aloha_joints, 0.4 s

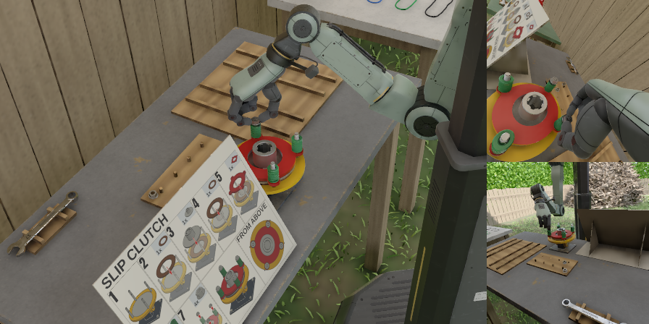R joints -64 5 123 21 -95 -26, 204 450 143, 0 2 -100, -14 99 2, 6, tips 23 37 129, 24 72 131, 8 53 81, -13 50 73. Torso joints 696. Base. Camera -979 540 1149, 72 -3 -69, -11 -99 -6
[-1.111, 0.088, 2.153, 0.358, -1.663, -0.459, 0.05, 0.023, 0.037, 0.129, 0.024, 0.072, 0.131, 0.008, 0.053, 0.081, -0.013, 0.050, 0.073, 0.696, 0.000, 0.000, 0.000]

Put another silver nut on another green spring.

[-1.112, 0.091, 2.157, 0.357, -1.670, -0.457, 0.11, 0.023, 0.031, 0.129, 0.023, 0.079, 0.131, 0.008, 0.053, 0.084, -0.013, 0.049, 0.074, 0.696, 0.000, 0.000, 0.000]
